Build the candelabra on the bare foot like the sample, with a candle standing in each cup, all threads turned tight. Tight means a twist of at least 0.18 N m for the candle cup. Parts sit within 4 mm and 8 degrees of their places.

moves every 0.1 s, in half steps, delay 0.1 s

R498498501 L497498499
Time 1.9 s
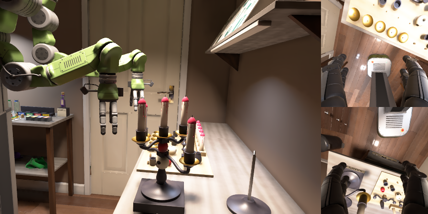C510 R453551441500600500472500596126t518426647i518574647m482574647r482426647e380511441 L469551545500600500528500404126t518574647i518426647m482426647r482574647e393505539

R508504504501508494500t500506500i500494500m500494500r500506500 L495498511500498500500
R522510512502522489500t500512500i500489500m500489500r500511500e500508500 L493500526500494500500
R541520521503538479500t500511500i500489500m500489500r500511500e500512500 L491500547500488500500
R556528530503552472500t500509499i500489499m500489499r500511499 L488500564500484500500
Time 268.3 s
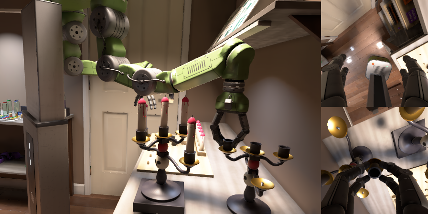C510 R552552410500600500405500530018t519483647i518518647m482518647r482482647e488512447 L475563619500600500577500436126t518574647i518426647m482426647r482574647e415504571

R497496499500422500500t500506500i500495500m500495500r500505500
Rt500506500i500495500m500495500r500505500
Rt500506500i500494500m500495500r500505500
R496498501500508500500t500501500i500494500m500499500r500506500
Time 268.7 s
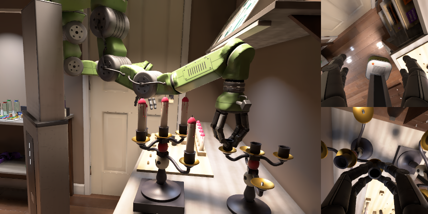C510 R552551410500600501401500484007t519490647i518513647m482513647r482487647e489514447 L476563619500600500577500436126t518574647i518426647m482426647r482574647e415504571

R496498501500550500500i500494499r500506499
R497498502500596500500i500493499r500507499
R498498501500622500500t499507498i500495498m500493498r500505498
R498498501500626500500t499511496i500491496m500488496r500509496
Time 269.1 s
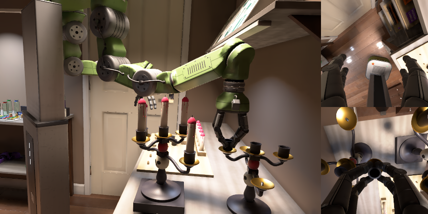C510 R552551410500600500404500528003t519490648i518509648m482513647r482491648e488512447 L476563619500600500577500436126t518574647i518426647m482426647r482574647e415504571

R497498502500628500500t500513494i500486493m500484493r500513493
R497498502500628500500t500511495i500485493
R498498501500628500500i500485493m500486494r500514493
R498496501500628500500
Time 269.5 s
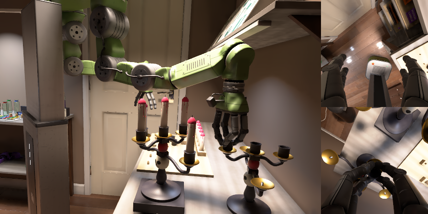C510 R552552410500600500462500592000t520496646i518507646m482509646r482492646e487507448 L475563619500600500577500436126t518574647i518426647m482426647r482574647e415504571

R497496499500628500500
R497496499500626500500
R497496499500626500500
R497496499500628500500
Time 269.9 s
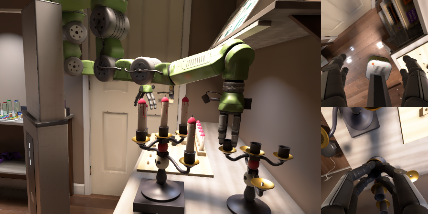C510 R552552410500600500548500588000t520496645i518506646m482509646r482492646e486502448 L476563619500600500577500436126t518574647i518426647m482426647r482574647e415504571

R497496499500628500500
R497496499502628499500
R497496499502628499500e500488500
R497496499500626500500e502498499
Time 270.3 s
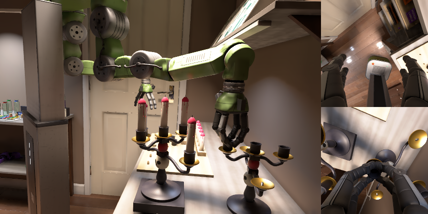C510 R552552410500600500599500516000t520496645i518506646m482509646r482492646e486497449 L475563619500600500577500436126t518574647i518426647m482426647r482574647e415504571

R496496501500626500500e503502501
R496496501500628500500e502500499
R496496501502628499500
R497496502502628499500e502496499
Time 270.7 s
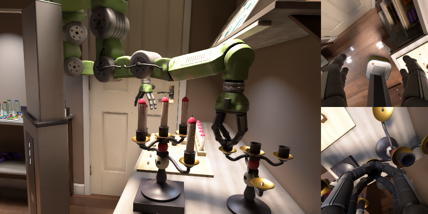C510 R552552410500600500574500433000t520497645i518506646m482509646r482492646e485497449 L476563619500600500577500436126t518574647i518426647m482426647r482574647e415504571

R497496502502628499500e502500499
R497496502500628500500e503502498
R498496501500628500500e503502498 Le503496501
R498496501500626500500i500488494r500513494
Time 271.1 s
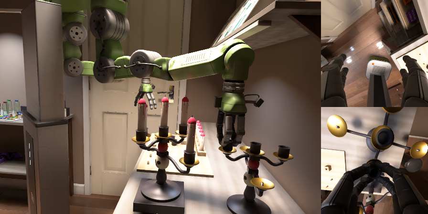C510 R552552410500600500494500400000t520497645i518506646m482509646r482492646e485497449 L476562619500600500577500436126t518574647i518426647m482426647r482574647e415505571

R498496501502626499500t499501498i500494496m500493496r500508496
R498498501502620499500t499492501i500504499m500502499r500497499
R498496501500580500500t499485501i500511500m500509500r500490500
R498496501t499485502i500512501m500510501r500489501
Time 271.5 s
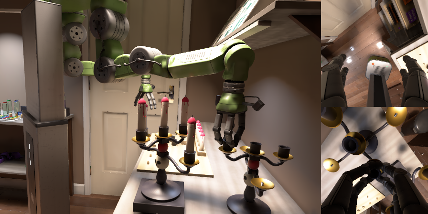C510 R552552410500600501421501438000t520493645i518509646m482511646r482490646e485494449 L475563619500600500577500436126t518574647i518426647m482426647r482574647e415504571

Rt499487501i500512501m500509501r500489501
Rt499496500i500506500m500504500r500495500
Ri500501500m500501500r500499500
Rt500502500
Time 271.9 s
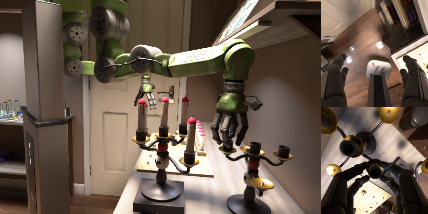C510 R552552410500600500418500443025t518479646i518520646m482520646r482480647e485493449 L475563619500600500577500436126t518574647i518426647m482426647r482574647e415504571

hold
hold
R496498501499450498500
R496498501499402498500
R496498501500376500500
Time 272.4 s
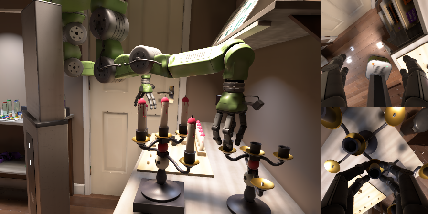C510 R552552410500600500433500426022t519481646i518519647m482519646r482481647e485493449 L475563619500600500577500436126t518574647i518426647m482426647r482574647e415504571

R497498499498374501500
R498498501500372500500
R497500499500372500500
R497498499500372500500
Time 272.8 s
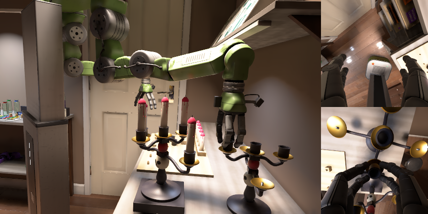C510 R552552410500600500515500401022t519481646i518519647m482519646r482481647e485497449 L475563619500600500577500436126t518574647i518426647m482426647r482574647e415504571

R497498499500372500500
R496498501500374500500
R496498501499374498500
R497498499499374498500
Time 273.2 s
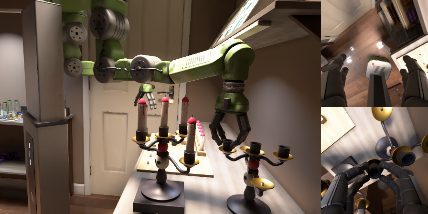C510 R552552410500600500586500450022t519481646i518519647m482519646r482481647e486501449 L475563619500600500577500436126t518574647i518426647m482426647r482574647e415504571

R498498501500372500500
R497498499498372501500
R497498499498372501500
R496498501498374501500
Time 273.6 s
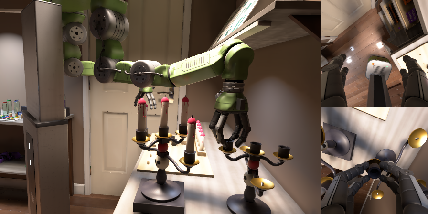C510 R552552410501600500593500536022t519481646i518519647m482519646r482481647e486505448 L475563619500600500577500436126t518574647i518426647m482426647r482574647e415504571

R497498502500372500500
R496498501500374500500
R497498499500374500500
R497498499500372500500
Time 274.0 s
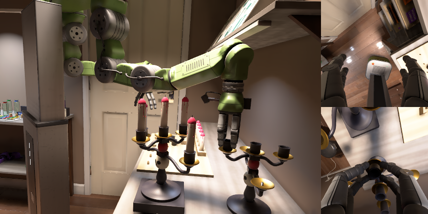C510 R552552410501600500530500595022t519481646i518519647m482519646r482481647e487509448 L475563619500600500577500436126t518574647i518426647m482426647r482574647e415504571

R497498499498372501500e504510499
R497498499497374499500e501504502
R498498501499374498500e500500500
R496498501500374500500
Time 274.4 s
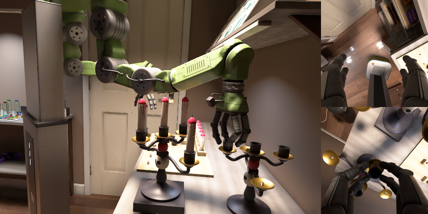C510 R552552410501600500444501583022t519481646i518519647m482519646r482481647e488511448 L476563619500600500577500436126t518574647i518426647m482426647r482574647e415504571

R496498501498372501500t500502500i500497500m500498500r500503500e503502498
R497498499498372501500t500505500i500495500m500495500r500505500
R497498499500380500500r500505500
R496498501500422500500t500505500i500495500m500495500r500505500
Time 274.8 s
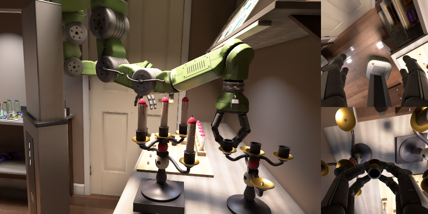C510 R552552410500600500402500519018t519483646i518517647m482518646r482483647e488512447 L475562619500600500577500436126t518574647i518426647m482426647r482574647e415504571

R496498501499468498500t500505500i500495500m500495500r500505500
Rt500505500i500495500m500495500r500506500
R497498499500508500500t500505500i500495500m500495500r500501500
R497498499500552500500t500499500i500495500m500495500
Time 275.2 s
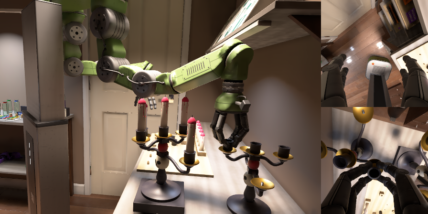C510 R552552410501600500401501484007t519489647i518512647m482512647r482488647e488513447 L476563619500600500577500436126t518574647i518426647m482426647r482574647e415504571

R497498499500596500500i500494500m500500499
R497498499502622499500t500501499i500496499m500498499r500502499
R497498499502628499500t500507498i500495498m500494498r500507498
R497498499502628499500t500510496i500490494m500488495r500512495
